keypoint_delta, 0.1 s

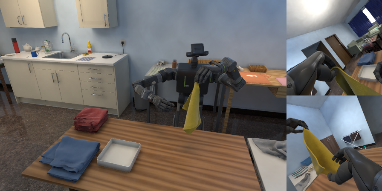R 181 591 1112, 92 29 -25, -17 -29 -94, 43, tips 15 18 124, 21 76 125, 4 76 125, -13 76 122, -28 78 109. L 306 389 1016, -60 74 -30, 66 67 33, 0, tips 17 -44 123, 20 -59 125, 4 -55 124, -12 -52 122, -28 -54 110. Base. Camera 843, -1 42 91, 100 2 0

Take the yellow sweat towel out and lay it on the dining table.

R504509494508480511506485500t500500500i500500500m500500500r500500500l500500500 L503500494500503506493497505t502482492i500516494m500503499r500499500l500499500 B500500500
